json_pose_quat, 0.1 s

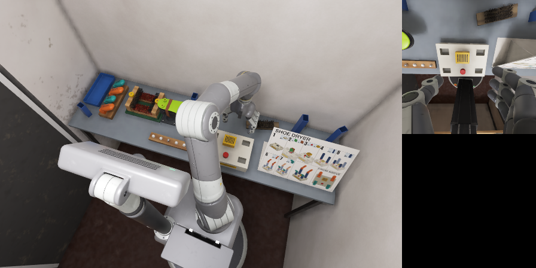R 516 40 311, -10 -4 -99, 8 -100 4, 104, tips 0 -70 176, 30 59 178, 0 57 178, -30 57 178. Base. Camera -91 -16 1368, 41 18 -90, 38 -92 -1
{"arm": {"position": [0.516, 0.040, 0.311], "rotation": [0.021, 0.998, 0.037, -0.050], "gripper": 0.104, "thumb": [0.000, -0.070, 0.176], "index": [0.030, 0.059, 0.178], "middle": [0.000, 0.057, 0.178], "ring": [-0.030, 0.057, 0.178]}, "base": [0.000, 0.000, 0.000]}

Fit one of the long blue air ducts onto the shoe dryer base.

{"arm": {"position": [0.539, -0.007, 0.347], "rotation": [0.031, 0.988, 0.137, -0.069], "gripper": 0.084, "thumb": [0.000, -0.061, 0.175], "index": [0.030, 0.047, 0.178], "middle": [0.000, 0.044, 0.178], "ring": [-0.030, 0.044, 0.178]}}
